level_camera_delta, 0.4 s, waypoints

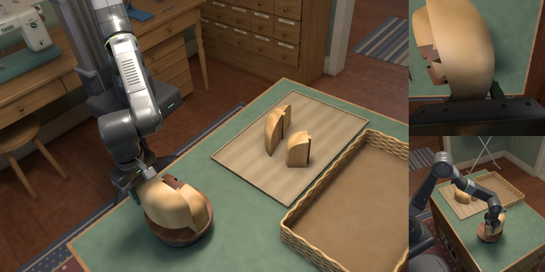R -249 675 538, 0 100 0, -68 0 -74, 43. Base. Camera 840, -9 67 73, 99 14 0

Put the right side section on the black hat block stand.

R500543500499500499490 B500500500
